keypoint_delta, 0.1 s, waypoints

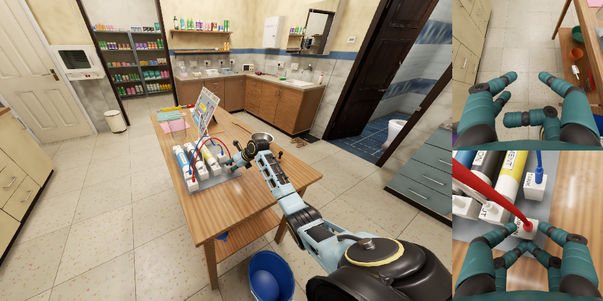R 36 511 593, -41 80 44, 77 5 64, 32, tips 18 -24 131, 19 25 131, -19 4 130, -19 -6 130. L -565 261 158, -33 74 58, 88 1 48, 32, tips 19 24 131, 19 -24 131, -19 -37 131, -19 -21 86. Base. Head -29 35. Camera 572, 0 58 82, 100 0 0

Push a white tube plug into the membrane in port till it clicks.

R522474478469497473531502526t500475500i500524500m500545501r500456501 L500501499493498499505499504t500496500i500503500m500513500r500542545 B500500500 E501500
